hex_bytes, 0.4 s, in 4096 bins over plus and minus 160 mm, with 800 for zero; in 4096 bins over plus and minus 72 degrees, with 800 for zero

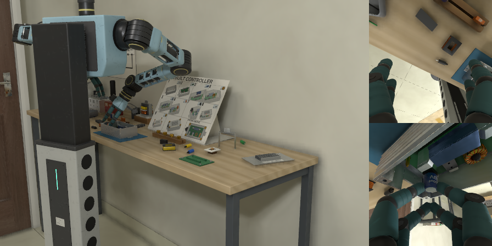R -371 401 1918, -59 80 -9, 11 -3 -99, 14, tips 19 -15 130, 19 16 131, -19 5 130, -19 -5 130. L -486 290 2085, 0 100 0, 93 0 -36, 112, tips 19 66 131, 19 -66 131, -19 -66 131, -19 66 131. Base. Camera 461, 0 21 98, 100 1 0

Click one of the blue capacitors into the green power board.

82D7FD836800800800FFF800800800800800800800800800800800800800800800800800800000800800800800800800800800800800800800800800800
